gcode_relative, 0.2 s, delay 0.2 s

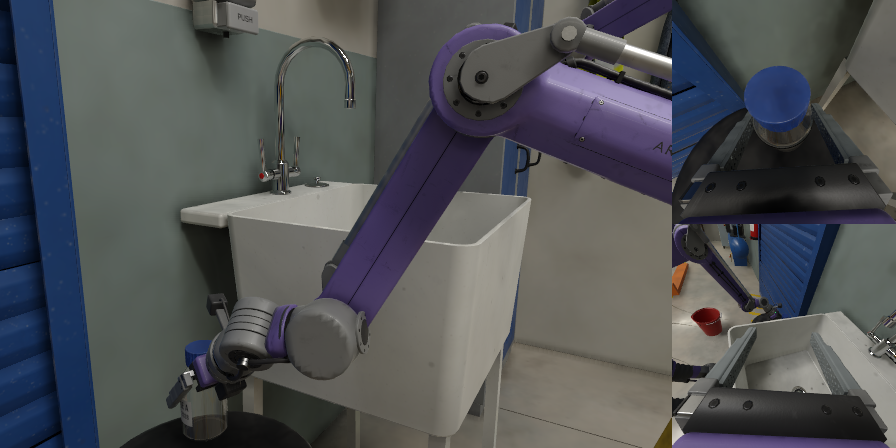R 400 -243 532, 38 84 -39, 92 -39 6, 80. L 661 221 71, 69 -28 -67, -37 -93 0, 79. Camera 133 728 491, 48 -85 -21, -87 -49 1

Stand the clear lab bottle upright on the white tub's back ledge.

T2 G91 G1 X0.5 Y-0.4 Z-1.0 A0.0 B0.0 C0.0 S57.5
